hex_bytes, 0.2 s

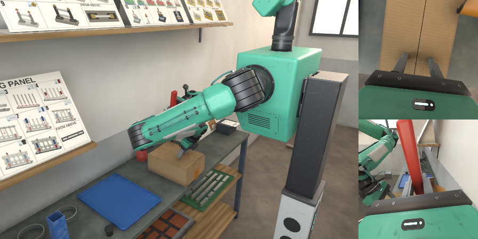R -41 495 1329, -60 7 -80, -80 -17 58, 22. L 24 700 1196, -36 90 26, 59 0 80, 53. Base. Camera 1619, 0 39 92, 100 -1 0

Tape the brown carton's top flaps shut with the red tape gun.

7DC9789D47E988E808FFF8027FC803800800800844800800800
